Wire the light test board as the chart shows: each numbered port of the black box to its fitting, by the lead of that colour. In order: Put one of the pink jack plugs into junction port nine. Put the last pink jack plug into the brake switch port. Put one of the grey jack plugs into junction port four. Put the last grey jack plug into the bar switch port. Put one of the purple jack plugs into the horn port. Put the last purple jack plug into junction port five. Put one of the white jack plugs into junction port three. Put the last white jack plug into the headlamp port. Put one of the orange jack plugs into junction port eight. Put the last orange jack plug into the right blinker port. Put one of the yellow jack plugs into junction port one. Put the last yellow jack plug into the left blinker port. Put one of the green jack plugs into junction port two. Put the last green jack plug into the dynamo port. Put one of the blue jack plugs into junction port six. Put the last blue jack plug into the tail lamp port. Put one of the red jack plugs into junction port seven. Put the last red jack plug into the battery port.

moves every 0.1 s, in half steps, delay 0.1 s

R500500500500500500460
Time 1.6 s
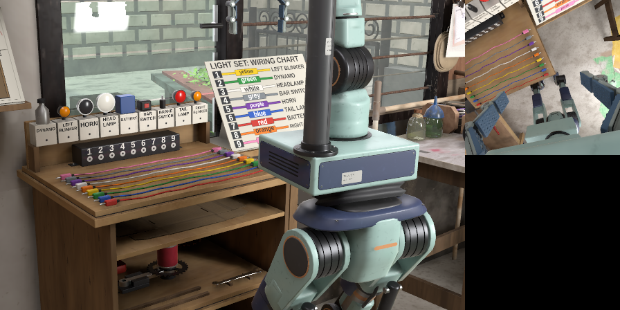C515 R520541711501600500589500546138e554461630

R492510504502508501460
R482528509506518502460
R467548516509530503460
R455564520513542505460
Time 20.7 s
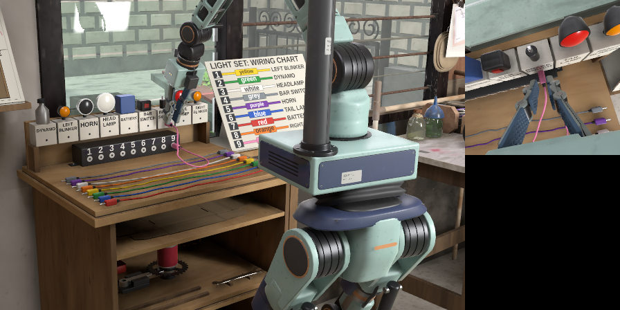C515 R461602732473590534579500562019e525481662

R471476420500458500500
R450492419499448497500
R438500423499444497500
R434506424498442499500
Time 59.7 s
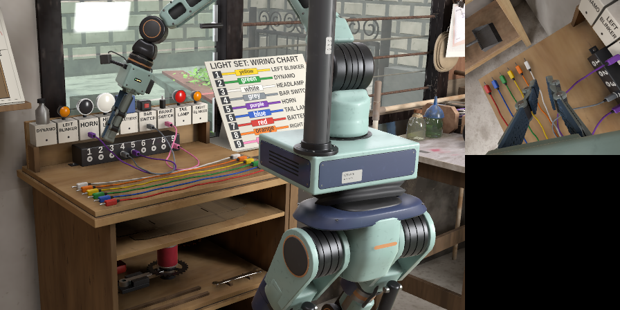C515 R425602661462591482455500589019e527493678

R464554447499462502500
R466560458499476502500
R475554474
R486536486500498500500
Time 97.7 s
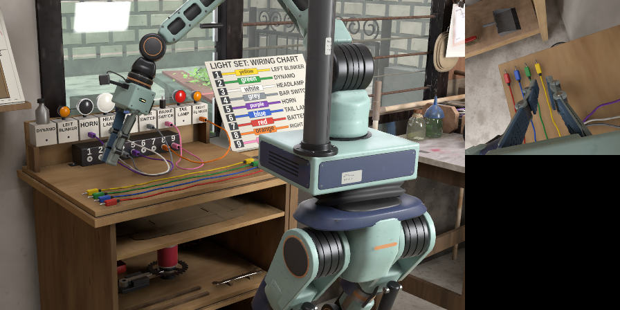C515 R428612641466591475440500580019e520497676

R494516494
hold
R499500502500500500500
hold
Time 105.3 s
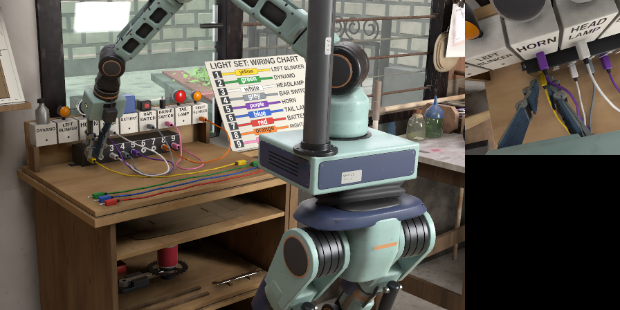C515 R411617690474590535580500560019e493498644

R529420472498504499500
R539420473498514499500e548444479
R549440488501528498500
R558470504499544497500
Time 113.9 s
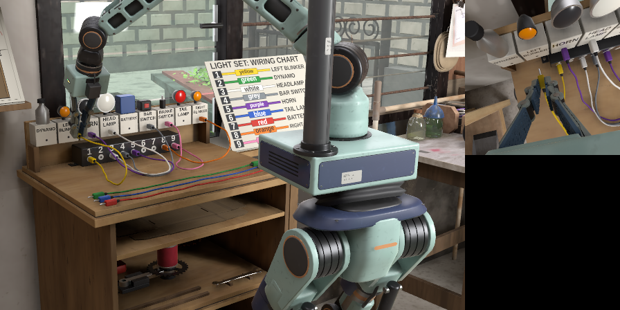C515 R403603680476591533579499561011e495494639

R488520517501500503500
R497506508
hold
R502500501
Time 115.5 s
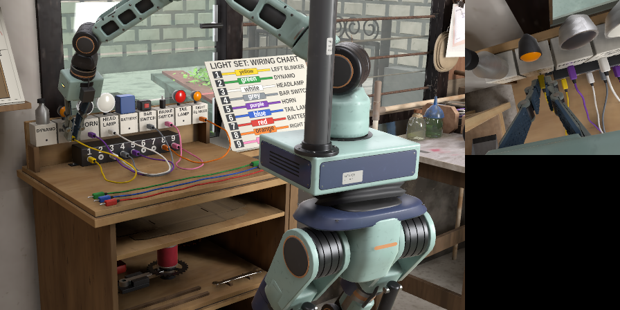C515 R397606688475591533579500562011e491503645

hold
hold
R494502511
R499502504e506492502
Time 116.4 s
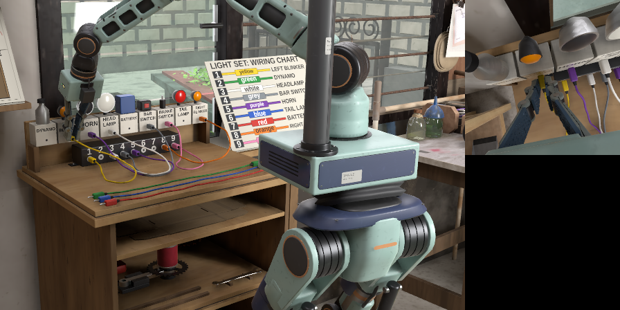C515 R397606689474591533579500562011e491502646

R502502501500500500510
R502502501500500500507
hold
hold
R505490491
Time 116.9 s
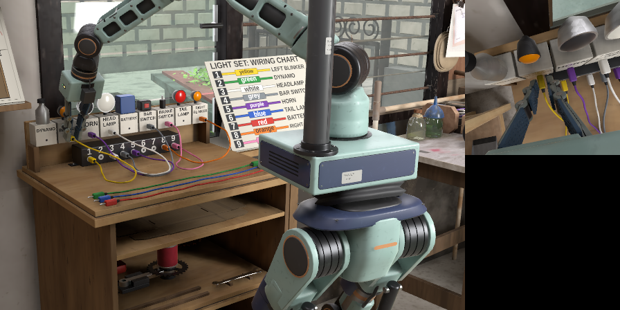C515 R397607689474591533579500562019e492502646

R515474476
R529462459500492500500
R541464444500476500500
R545478439500462500500
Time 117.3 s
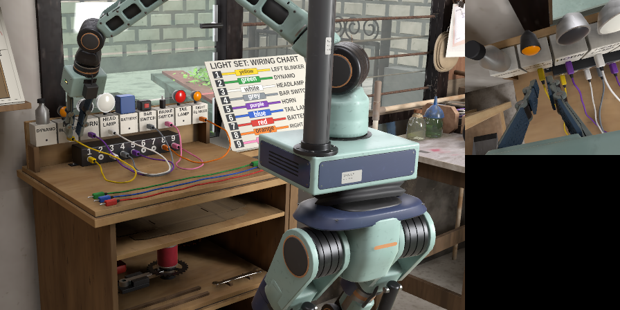C515 R401602684473590533577500564019e495496643

R542496441501452498500
R536508445501448498500
R536512447500448500500
R536512447498448499500
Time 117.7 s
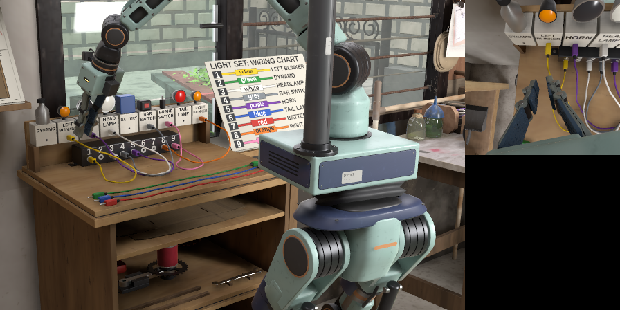C515 R411600670462590521548500588019e508483645

R536512447499448497500
R535514449499448497500
R538514448500446500500
R538512448500448500500
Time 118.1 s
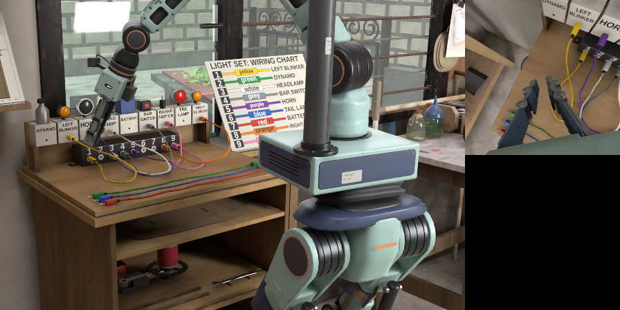C515 R418602659458591507515500599019e514482651

R538512448499448497500
R536514447499446497500e530528570
R536516447498446499500e529534569
R534520446498448499500e518538564
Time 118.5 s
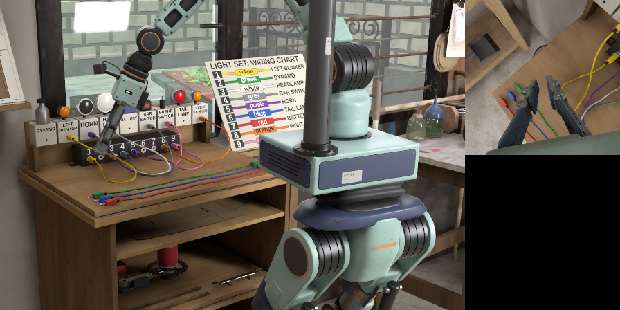C515 R426605648459591490476499597019e521484663

R529530442498450499500e502546556
R518540449500458500500e487548542
R503544467500476500500e475540523
R494534481498490499500e476526508
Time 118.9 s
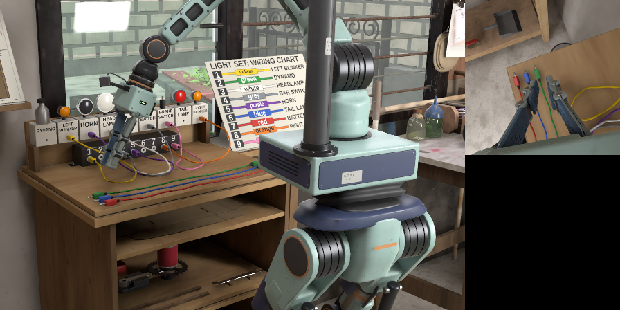C515 R432611636465591476443499582019e522492674

Re487510502
R501502498
R503500499500500500500
hold
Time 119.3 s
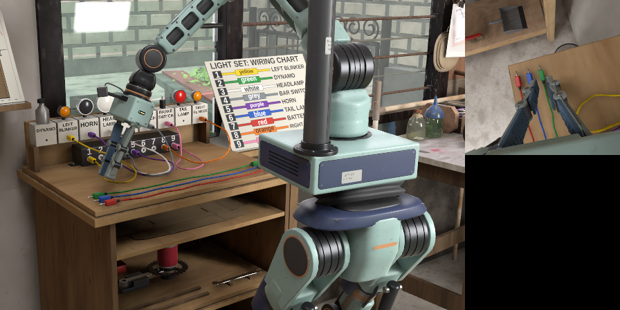C515 R431615633466590474439500579019e519496675

R496508499
R492520493
R487530489
R485534488
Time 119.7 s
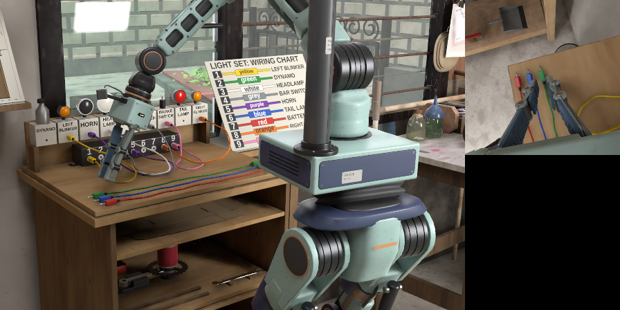C515 R431617632466590474439500579019e517497674

R486532491
R490528492
R493520495502502501481
R497510497
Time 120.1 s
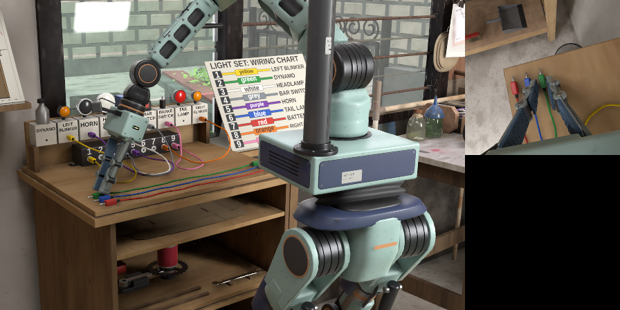C515 R428624630467591474439500579019e511501673

R498502499500500500500
hold
hold
hold
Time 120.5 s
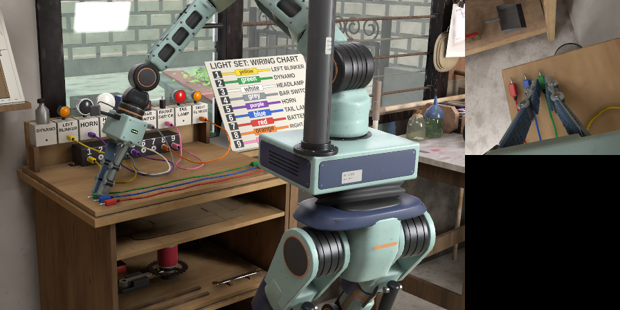C515 R427626630466591474439500579012e510501672

R502484501
R504458501
R505432504
R507416505501502498500
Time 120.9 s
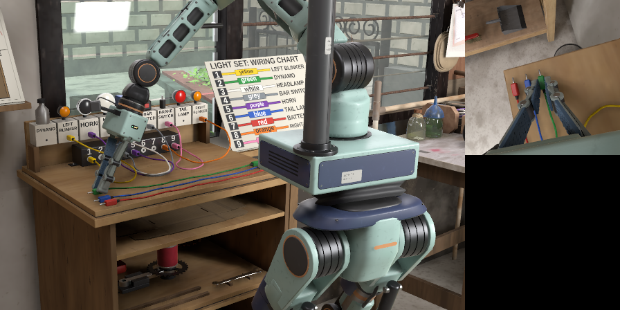C515 R428622630466591474439500580011e512499672

R505410517501510498500
R502412537500524500500
R499432557498538499500e547456481
R494456570498550499500
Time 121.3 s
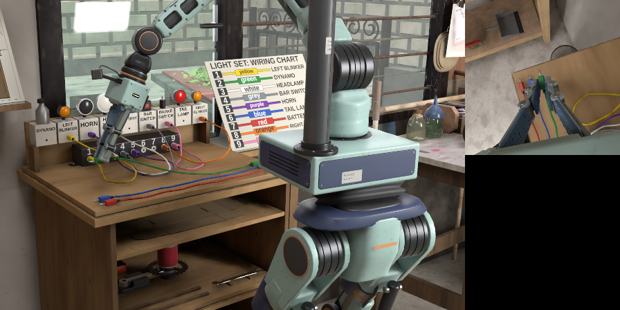C515 R428603635464591478447499585011e523488669

R490476575500554500500
R490488575500556500500
R490492575499556502500
R490494575501556503500
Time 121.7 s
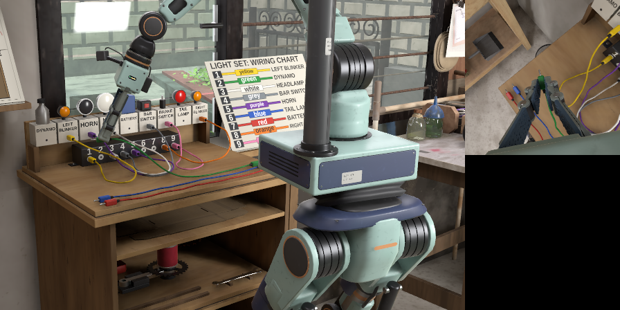C515 R427596650459591493483500599011e527480662

R492492576502556501500
R492492576500556500500
R492492576500554500500
R492494576503554499500
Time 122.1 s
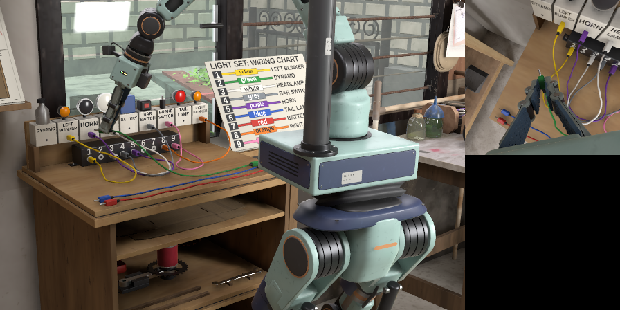C515 R425595669460591512530501595011e522477651

R492494576503556499500
R492494576502556501500
R494510570500552500500
R493536563500546500500
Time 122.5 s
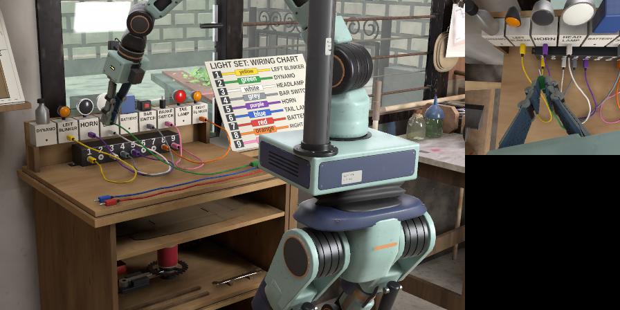C515 R423594686468591527566500575011e514480647

R494562547502534501500
R494578523
R494584504
R492584497
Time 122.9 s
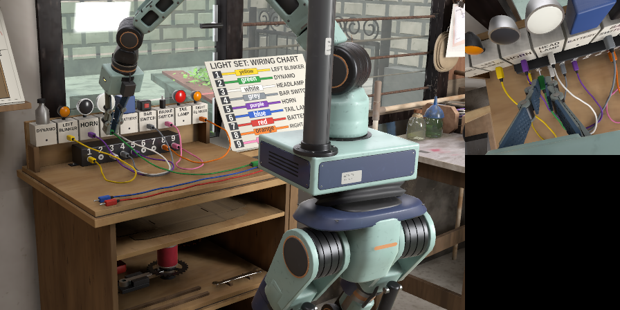C515 R422607694474591534579500561011e503489647

R489574494500500500500e462540506
R489558496
R491536497
R494516498
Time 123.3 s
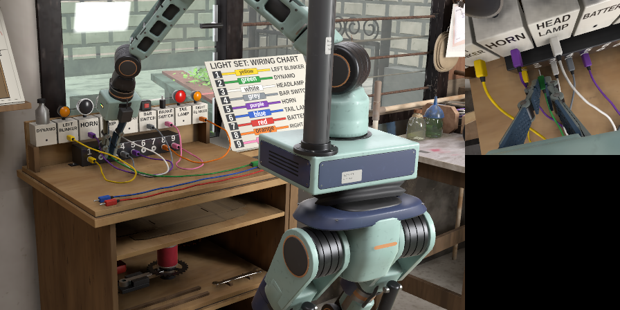C515 R420622693475591534579500561011e496496648

hold
R500500500
hold
R499500502
R497498508
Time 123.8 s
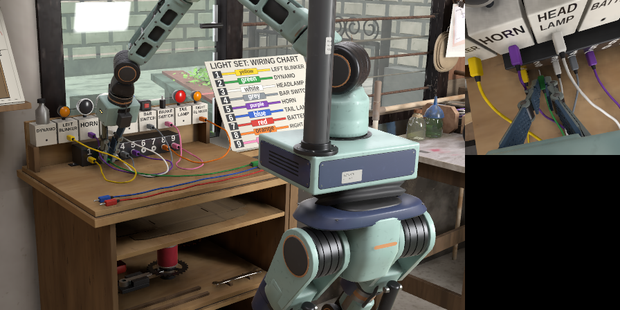C515 R420623693474591534579500561011e496497648

R495498513
R493498513
R492500512
R489500513
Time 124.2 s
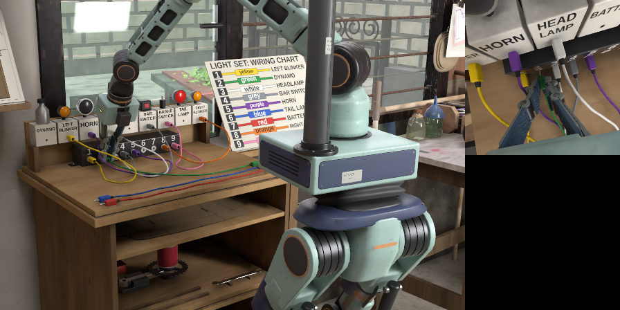C515 R418623695474591533579500561011e496498650

R488500517
R484500522
R484500520
R484500522
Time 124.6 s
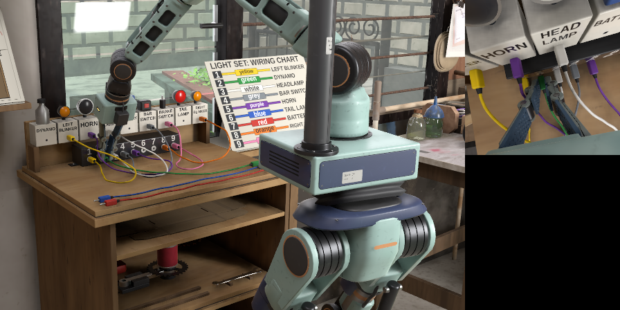C515 R417623697475591533579499561011e496499652

R488500517
R488500517503500503500
R492500512
R496500505
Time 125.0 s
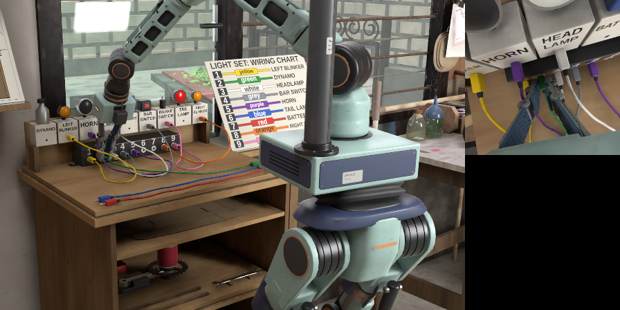C515 R416623698475591533579500561011e496500653

R499500502
R500500500
R501500498
hold
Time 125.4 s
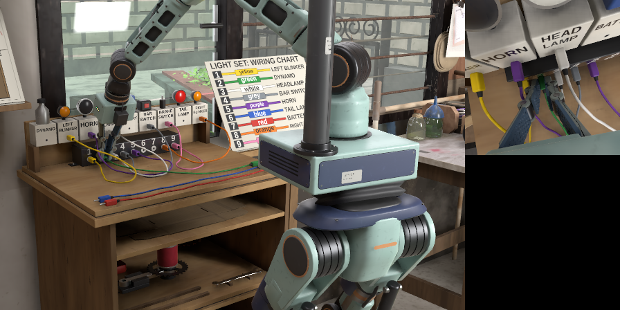C515 R417623698474591533579500561011e496499651

hold
R500500500500500500510
R500500500500500500507
hold
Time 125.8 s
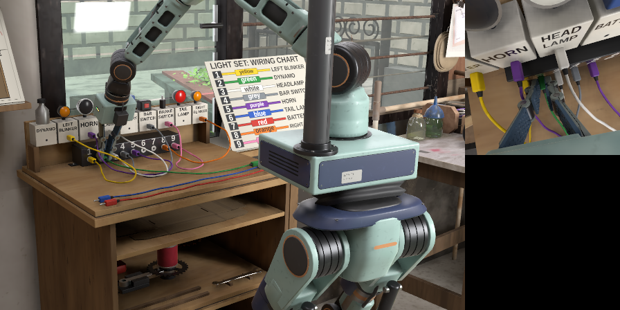C515 R417623698474591534579500561013e496499651

R501500498
R505486493
R511462487
R516438478
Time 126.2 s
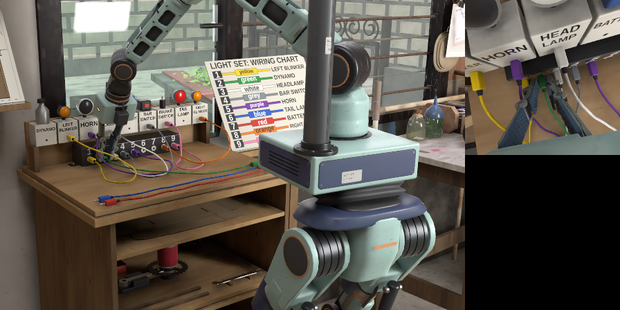C515 R417622697474591534579500561019e496498651

R523424472
R530420470500504500500
R541422474500510500500
R564442482499524497500
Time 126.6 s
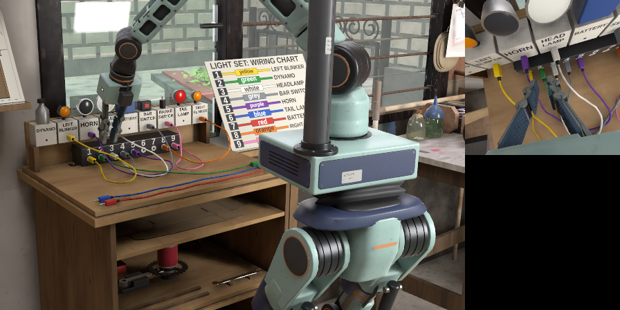C515 R422606692474590534580501560019e505487646

R591478496499542497500
R606504506498554499500
R613512510498558499500
R613512510499558497500e516486478
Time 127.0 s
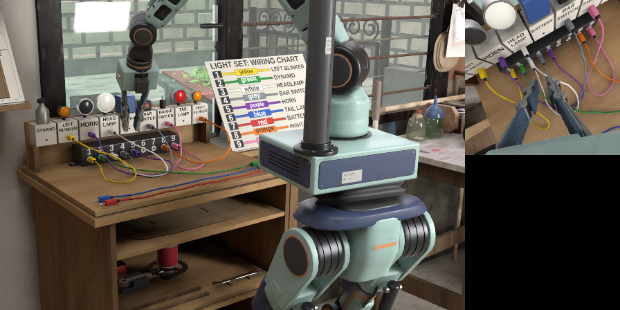C515 R439599690484590539593501536019e512477637

R611514510501558498500e514488486
R611514510501558498500e512490489
R611512510499558497500e512492491
R613514510499558497500
